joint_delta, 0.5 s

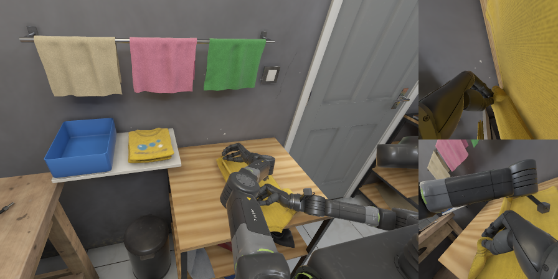R joints 44 41 -68 114 11 -15 111, 441 38 65, -4 94 -34, 99 9 14, 2, tips 14 34 125, 22 50 126, 4 52 126, -12 48 122, -27 49 109. L joints 84 -9 -109 41 17 -72 36, 722 55 55, 40 81 -42, -91 40 -10, 0, tips 13 -40 125, 22 -51 126, 2 -51 126, -13 -47 122, -27 -49 110. Torso joints 234. Base. Camera -32 375 731, 78 -24 -58, -25 -97 6

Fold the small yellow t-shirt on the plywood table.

R501507500502503503500499t502500497i499510500m500514500r499518501l498517501 L488497533491471500485500t503506497i499490500m501487500r500482501l497481501 B500500500
